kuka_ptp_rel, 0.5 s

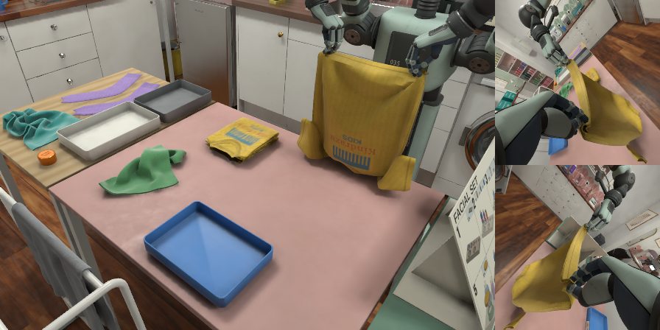R joints 156 6 -6 78 -65 -52 -21, 489 -115 1171, -1 1 -100, 27 96 1, 0, tips 14 36 102, 19 49 105, 4 49 105, -10 44 103. L joints 152 32 46 85 33 -61 -82, 489 136 1172, 0 1 -100, -26 96 1, 0, tips 9 -45 99, 18 -41 104, 2 -50 107, -10 -41 102. Torso joints 682. Base. Camera 1447 357 1534, -63 -50 -59, -62 78 0

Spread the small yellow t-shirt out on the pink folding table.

R: PTP_REL {A1 -7.57, A2 0.15, A3 0.62, A4 -5.62, A5 1.80, A6 1.37, A7 -2.34}
R: GRIP(0.0)
L: PTP_REL {A1 -6.24, A2 -2.45, A3 -1.50, A4 -4.85, A5 -3.31, A6 1.37, A7 -1.83}
